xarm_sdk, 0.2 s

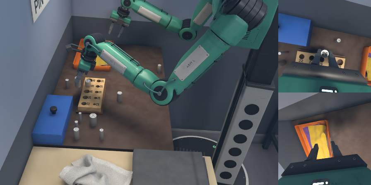R 634 -302 125, 31 6 -95, -93 -18 -31, 45. L 689 164 103, 37 6 -93, 19 -98 1, 25. Base. Camera 272 1252 899, 9 -80 -60, -98 -18 8
right.set_servo_cartesian([633.8, -302.2, 124.7, -161.7, 0.1, -79.3])
right.set_gripper_position(348)
left.set_servo_cartesian([689.1, 164.3, 102.5, 179.2, -22.0, 11.1])
left.set_gripper_position(194)
base.move(0.0, 0.0, 0.0)

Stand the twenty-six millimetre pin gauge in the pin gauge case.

right.set_servo_cartesian([633.7, -302.4, 124.8, -161.7, 0.1, -79.3])
left.set_servo_cartesian([664.5, 161.2, 102.5, 179.3, -22.0, 11.1])
left.set_gripper_position(117)
base.move(-0.1, 0.1, 0.0)
